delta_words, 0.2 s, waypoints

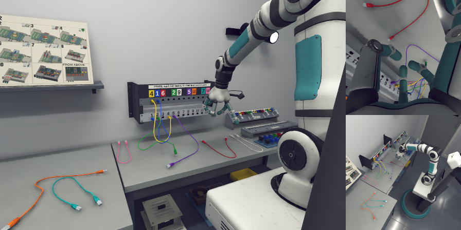R 216 243 870, -5 97 23, -91 5 -41, 22, tips 0 -19 133, 112 -37 129, 11 15 133, -11 15 133, -107 -35 134. Base. Camera 1308, 0 27 96, 100 -2 0

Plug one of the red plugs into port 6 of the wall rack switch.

R right 4 down 39 away 16 tipnear 1 tipright 1 open 1t500500500i501500499m500500500r500500500l494498495 B500500500
